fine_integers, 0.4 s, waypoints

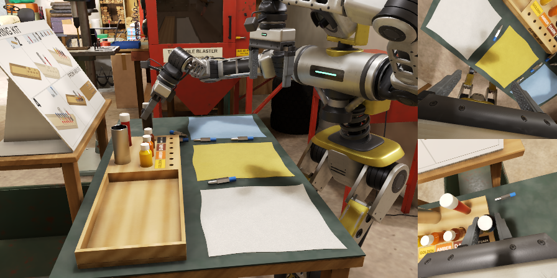R 531 -359 120, 51 -27 -82, -47 -88 0, 33. L 342 7 275, 0 0 -100, 0 -100 0, 110. Base. Camera 937 634 453, -51 -78 -37, -83 55 -1
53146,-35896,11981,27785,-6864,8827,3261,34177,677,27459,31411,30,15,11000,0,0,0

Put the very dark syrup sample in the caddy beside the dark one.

54318,-32213,11160,27884,-6614,8838,38,34170,682,27463,31404,31,11,11000,-18,2,-4
